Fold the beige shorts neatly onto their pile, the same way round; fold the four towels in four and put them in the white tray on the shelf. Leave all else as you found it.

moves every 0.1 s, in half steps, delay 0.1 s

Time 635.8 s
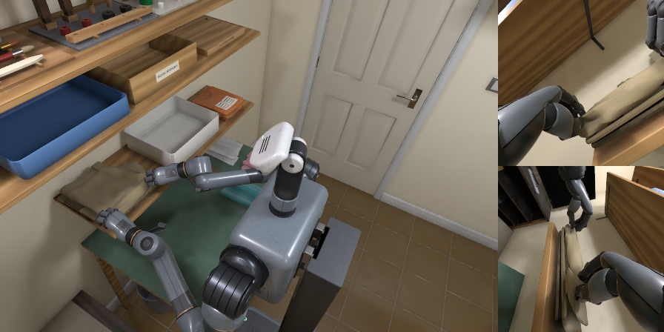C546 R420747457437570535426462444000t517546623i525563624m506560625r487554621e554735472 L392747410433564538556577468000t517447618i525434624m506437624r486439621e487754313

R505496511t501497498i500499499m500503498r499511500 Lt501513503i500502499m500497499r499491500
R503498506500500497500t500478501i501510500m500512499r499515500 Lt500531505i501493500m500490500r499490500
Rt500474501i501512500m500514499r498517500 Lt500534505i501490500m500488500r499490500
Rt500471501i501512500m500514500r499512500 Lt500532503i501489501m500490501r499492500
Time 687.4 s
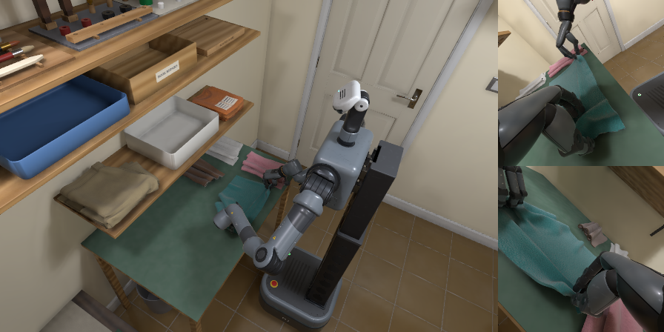C546 R549835535496600502406496534002t518530623i524548624m506548625r487547621e657771558 L504839471501600503466503406050t517487624i527420625m506420625r484420621e535753381

R500492500 L499444496501484499500
R501490501 L500444494500478500500
R501490504 L502460496499474501500
R500490508 L504472499500470500500
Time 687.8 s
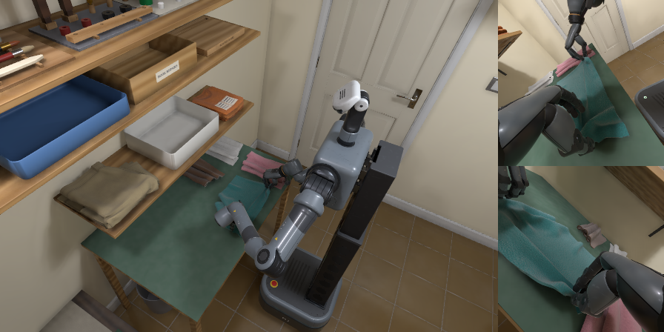C546 R549833536495600502406494534002t518530623i524548624m506548625r487547621e658771558 L503831470501600504476504403050t517487624i527420625m506420625r484420621e536748376

R504490513 L506476497500468500500
R507490516e505486517 L507480496500466500500
R509490519 L509482497500466500500
R508490520 L510486496500466500500
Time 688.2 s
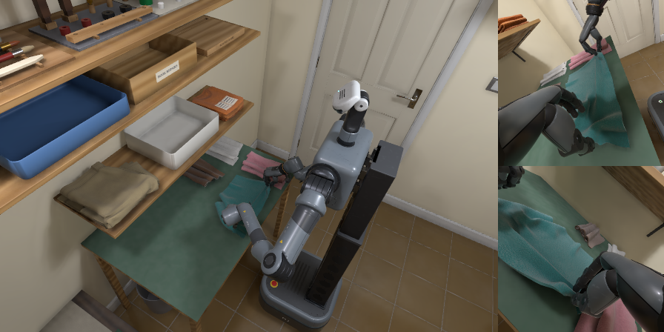C546 R550831538495600502406494534002t518530623i524548624m506548625r487547621e659769560 L504825470500600504500504400050t517487624i527420625m506420625r484420621e542746371

R508490520 L510488496501466501500
R506488519 L510494496501466501500
R508488517 L509498495500466500500
R507490516 L509500495500466500500
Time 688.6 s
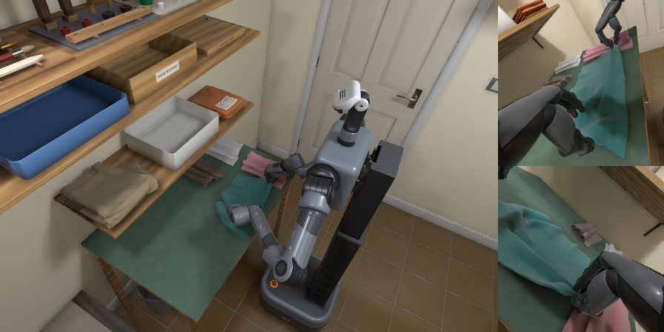C546 R551829542495600502406494534002t518530623i524548624m506548625r487547621e661766563 L507823469499600504525504403050t517487624i527420625m506420625r484420621e553751369

R507490516 L507500496500466500500
R505490514 L507500496501468501500
R505490514 L507500496501468501500
R505490514 L509504495500466500500
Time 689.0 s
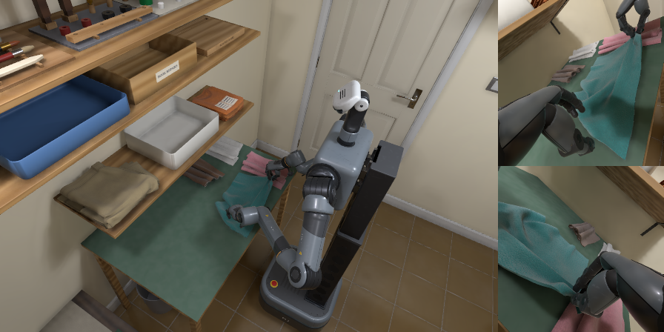C546 R553827546495600502406494534002t518530623i524548624m506548625r487547621e662763565 L508823468498600505548505413050t517487624i527420625m506420625r484420621e567759371

R505490514 L509504495500466500500
R505490514 L509504495500466503500
R505490514 L509504495500468503500
L506504497500480500500
